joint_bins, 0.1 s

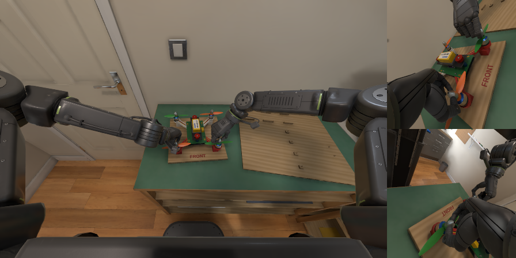R joints 100 40 -119 96 135 -54 -81, 457 -111 93, 0 -2 -100, -40 91 -2, 5, tips 15 26 90, 16 50 92, 5 36 60, -8 34 54, -18 33 48. L joints 107 38 -128 129 41 -51 87, 441 78 92, -2 1 -100, -90 44 2, 5, tips 15 -26 89, 15 -51 92, 5 -37 59, -8 -34 53, -17 -33 48. Torso joints 760. Base. Head 0 50. Camera 132 1 566, 64 0 -77, 0 -100 0

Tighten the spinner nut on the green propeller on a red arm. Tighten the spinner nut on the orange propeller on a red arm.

140 130 113 142 105 156 180 0 128 128 128 128 128 128 128 128 127 128 128 128 128 128 128 136 125 118 116 179 160 54 0 127 127 128 128 129 127 128 128 127 128 128 128 128 128 127 128 128 128 128 128 128
